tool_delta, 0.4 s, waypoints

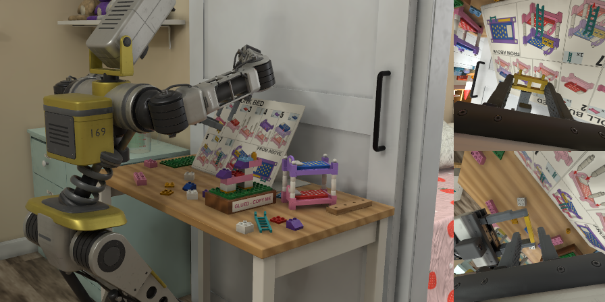R -5 275 1802, -39 92 -5, 91 39 12, 30. L -28 307 1799, 91 39 12, -13 0 99, 55. Base. Camera 498, 0 21 98, 100 -1 0

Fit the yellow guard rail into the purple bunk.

R501500523500499499500 L500500500500500500490 B500500500
